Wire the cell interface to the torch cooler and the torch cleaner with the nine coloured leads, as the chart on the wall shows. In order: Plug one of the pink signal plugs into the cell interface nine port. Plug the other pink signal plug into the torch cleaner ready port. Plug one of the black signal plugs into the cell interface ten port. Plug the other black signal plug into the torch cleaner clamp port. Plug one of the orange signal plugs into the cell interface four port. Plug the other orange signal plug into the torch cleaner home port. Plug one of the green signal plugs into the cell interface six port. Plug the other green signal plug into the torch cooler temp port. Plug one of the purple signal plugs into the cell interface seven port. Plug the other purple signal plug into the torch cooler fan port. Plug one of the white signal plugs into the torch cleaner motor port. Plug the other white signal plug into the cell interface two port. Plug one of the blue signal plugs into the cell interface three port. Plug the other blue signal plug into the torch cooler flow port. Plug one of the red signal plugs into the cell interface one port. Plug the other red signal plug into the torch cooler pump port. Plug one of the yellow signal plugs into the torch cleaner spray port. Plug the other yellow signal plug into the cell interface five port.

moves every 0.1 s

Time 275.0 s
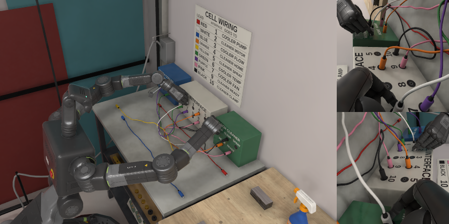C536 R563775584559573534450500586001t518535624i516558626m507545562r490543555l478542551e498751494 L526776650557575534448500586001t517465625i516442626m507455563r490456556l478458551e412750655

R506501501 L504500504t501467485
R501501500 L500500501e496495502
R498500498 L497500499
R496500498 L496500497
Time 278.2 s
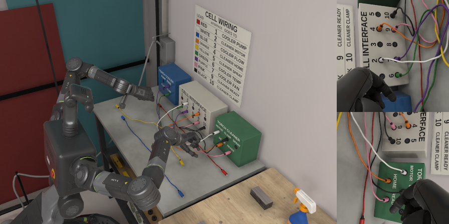C536 R533769537567571478531500595018t515524624i515571625m506543574r490540566l479539560e478736448 L470769649514572568402500521018t515477624i515430626m507456574r490460566l478460559e373724663

R477506457500521501500 L452506501501479501500e486495499
R475510458499521501500 L452510499500479501500e492501501
R474516462499521500500 L454517496500479501500e499506504
R474522467499521500500 L458523494500479501500
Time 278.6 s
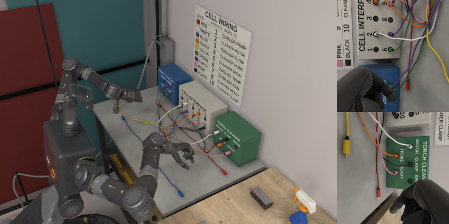C536 R523773520559571462555500584018t515524624i515571625m506543574r490540566l479539560e474741441 L451773649497572570400501495018t515477624i515430626m507456574r490460566l478460559e368724663

R476532472499522500500 L463532493501479501500
R479537476499522501500 L468536494501479501500
R485538480499521500500 L476538496501479501500e531499496
R490536485499521500500 L482536499500480501500e533499493
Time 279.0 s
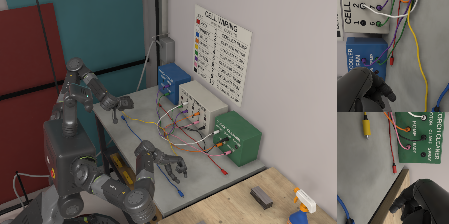C536 R516784511548571449573500568018t515524624i515571625m506543574r490540566l479539560e475744441 L439784647481571568404501472018t515477624i515430626m507456574r490460566l478460559e376725663

R496528490499518500500 L489528501500483501500
R498520494499514500500 L493521502500486501500
R499510497500508500500 L497511502500491500500
L498504501
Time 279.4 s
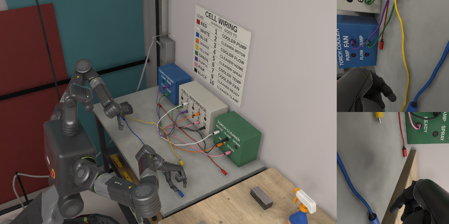C536 R514795507535571439587500550018t515524624i515571625m506543574r490540566l479539560e480743447 L435795647466571562413500451018t515477624i515430626m507456574r490460566l478460559e385726661

R499499499500501500500
R499498500
hold
R499504500t500505500i500495500 L498504501t500495500i500506500
